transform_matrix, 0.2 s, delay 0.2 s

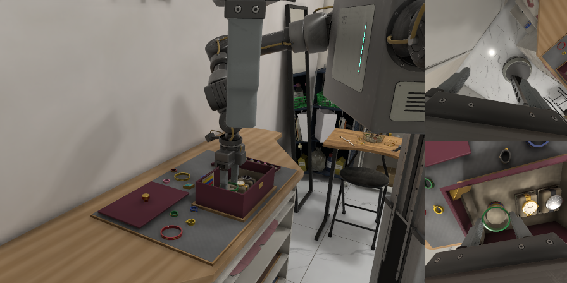R 387 -167 77, 0 0 -100, -47 -88 0, 57. L 396 511 493, 0 0 -100, 0 -100 0, 110. Base. Camera 408 815 552, 3 -95 -32, -100 -4 2
right matrix: 0.881 -0.473 -0.002 0.387 -0.473 -0.881 0.002 -0.167 -0.003 -0.001 -1.000 0.077; gripper: 0.057
left matrix: 1.000 0.000 -0.001 0.396 0.000 -1.000 0.000 0.511 -0.001 0.000 -1.000 0.493; gripper: 0.110
base: 0.000 0.000 0.000

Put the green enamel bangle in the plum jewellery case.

right matrix: 0.881 -0.473 -0.002 0.387 -0.473 -0.881 0.001 -0.167 -0.003 0.000 -1.000 0.056; gripper: 0.047
left matrix: 1.000 0.000 -0.001 0.396 0.000 -1.000 0.000 0.512 -0.001 0.000 -1.000 0.492
